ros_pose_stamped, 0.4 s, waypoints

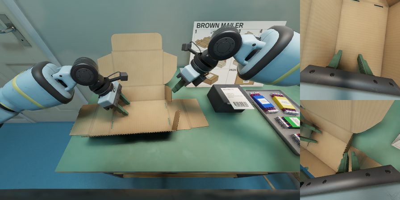R 540 -110 90, 12 40 -91, 70 -68 -20, 9. L 495 106 18, 0 -43 -90, -100 0 0, 48. Base. Head 0 50. Camera 225 -1 388, 65 0 -76, 0 -100 0
right_pose: {position: {x: 0.5405, y: -0.1099, z: 0.0899}, orientation: {x: -0.907, y: -0.363, z: -0.136, w: 0.166}}
right_gripper: {position: 0.0094}
left_pose: {position: {x: 0.4954, y: 0.1063, z: 0.0179}, orientation: {x: 0.691, y: -0.688, z: 0.156, w: 0.156}}
left_gripper: {position: 0.0481}
base: {forward: 0.0000, left: 0.0000, turn_left: 0.000}
head: {pan: 0.002, tilt: 0.868}

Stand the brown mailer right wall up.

right_pose: {position: {x: 0.5025, y: -0.1348, z: 0.1167}, orientation: {x: -0.954, y: -0.260, z: -0.091, w: 0.122}}
right_gripper: {position: 0.0398}
left_pose: {position: {x: 0.4946, y: 0.1063, z: 0.0133}, orientation: {x: 0.692, y: -0.688, z: 0.152, w: 0.158}}
left_gripper: {position: 0.0483}
base: {forward: 0.0000, left: 0.0001, turn_left: 0.000}
